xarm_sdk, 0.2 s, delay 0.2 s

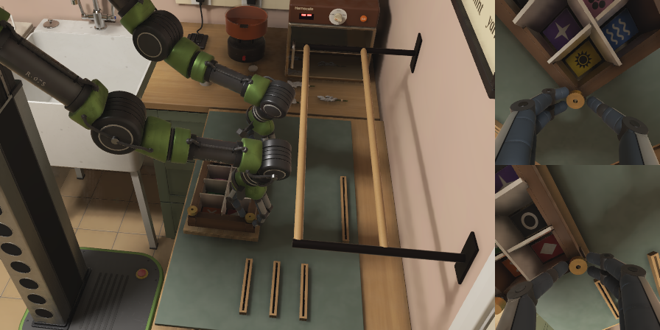R 600 -118 83, 4 -1 -100, 92 -39 4, 27, tips 0 -23 145, 12 21 146, -12 22 146. L 605 124 83, 3 -3 -100, -71 70 -4, 27, tips 0 22 145, 12 -21 147, -12 -22 146. Base. Camera 682 -977 1091, -7 72 -69, 99 11 1
right.set_servo_cartesian([600.0, -117.8, 82.7, 177.6, -0.2, 66.9])
right.set_gripper_position(182)
right.move_thumb(0.0, -22.5, 145.1)
right.move_index(11.5, 21.4, 146.0)
right.move_middle(-11.5, 21.6, 146.4)
left.set_servo_cartesian([604.6, 124.3, 83.0, -177.6, 0.2, -134.7])
left.set_gripper_position(180)
left.move_thumb(0.0, 22.4, 144.9)
left.move_index(11.5, -21.1, 146.6)
left.move_middle(-11.5, -21.9, 146.3)
base.move(0.0, 0.0, 0.0)

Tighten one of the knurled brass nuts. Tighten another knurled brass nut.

right.set_servo_cartesian([600.2, -119.1, 82.4, 177.6, -0.2, 66.9])
right.set_gripper_position(126)
right.move_thumb(0.0, -18.7, 145.1)
right.move_index(11.5, 17.5, 146.0)
right.move_middle(-11.5, 16.9, 146.4)
left.set_servo_cartesian([605.3, 123.2, 82.4, -177.6, 0.2, -134.7])
left.set_gripper_position(127)
left.move_thumb(0.0, 18.4, 144.9)
left.move_index(11.5, -17.1, 146.6)
left.move_middle(-11.5, -17.9, 146.3)
